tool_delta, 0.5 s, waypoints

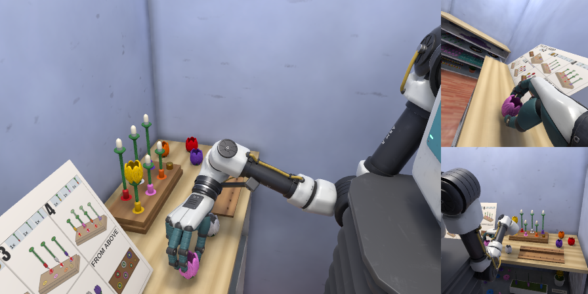R -52 545 501, -8 90 -43, -52 -40 -76, 41, tips 15 18 125, 24 74 125, 6 75 125, -10 41 62, -21 39 56. Base. Camera 597, 1 48 88, 100 -3 0

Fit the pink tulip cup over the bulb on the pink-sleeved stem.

R469502423495488527484t500503499i500499500m500498500r500500500l500500499 B500500500
